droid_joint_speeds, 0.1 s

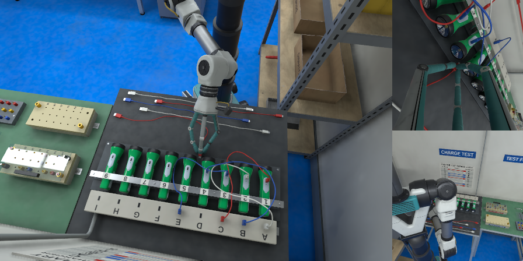R joints -24 -5 -6 112 -39 -53 108, 425 -308 833, 60 -39 -70, -17 -92 36, 4, tips 0 -12 199, 1 0 198, -10 6 200. Torso joints 519. Base. Camera 668 -429 1594, -39 16 -91, 40 92 0

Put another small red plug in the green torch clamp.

[0.06, 0.02, 0.04, -0.13, 0.02, 0.07, 0.04, 1.00, 0.000, 0.000, 0.000, 0.000, 0.000, 0.000, 0.000, 0.000, 0.000, 0.000, 0.000, 0.000, 0.00]
